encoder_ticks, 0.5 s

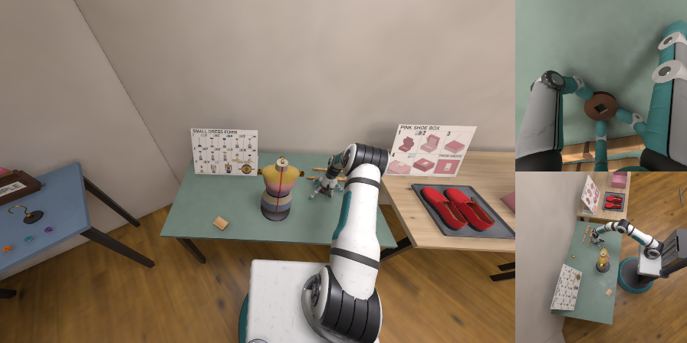R joints 18 64 76 0 40 -37, 656 -192 1, 0 0 -100, 94 33 0, 47, tips 0 -32 134, 112 -36 130, 19 25 133, -18 25 133, -109 -36 132. Torso joints 674. Base. Camera 21 189 897, 65 3 -76, 5 -100 0
2252,2780,2909,2049,2499,1624,47,0,-32,134,112,-36,130,19,25,133,-18,25,133,-109,-36,132,674,0,0,2048

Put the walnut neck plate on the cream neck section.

2251,2736,2939,2048,2513,1620,31,0,-28,131,100,-32,140,15,21,131,-15,21,131,-101,-33,139,674,0,0,2048
